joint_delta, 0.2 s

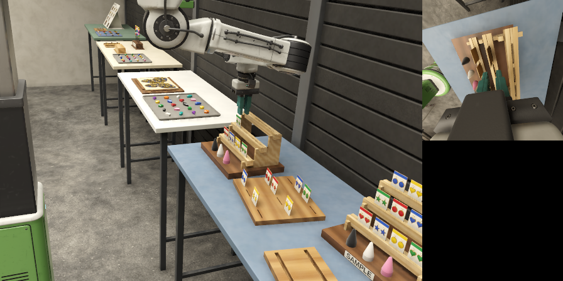R joints 12 79 -103 112 74 -82 14, 724 300 182, 0 1 -100, 100 -3 0, 17. Torso joints 590. Base. Camera 50 -1043 671, 35 86 -38, 93 -36 5

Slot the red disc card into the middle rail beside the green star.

R583510476572491506506506 B500500500
